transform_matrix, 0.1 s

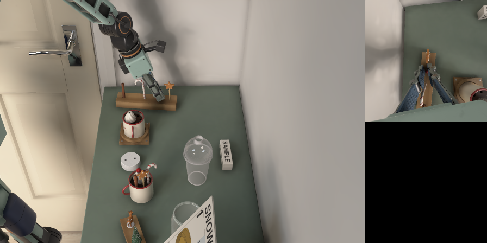R 463 417 909, 35 14 -93, 35 -94 -1, 11. Camera 632 -671 1842, -6 72 -69, 100 9 1
matrix: 0.868 0.352 0.350 0.463 0.323 -0.936 0.140 0.417 0.377 -0.009 -0.926 0.909; gripper: 0.011

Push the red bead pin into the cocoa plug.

matrix: 0.868 0.352 0.351 0.462 0.323 -0.936 0.141 0.417 0.378 -0.009 -0.926 0.917; gripper: 0.000
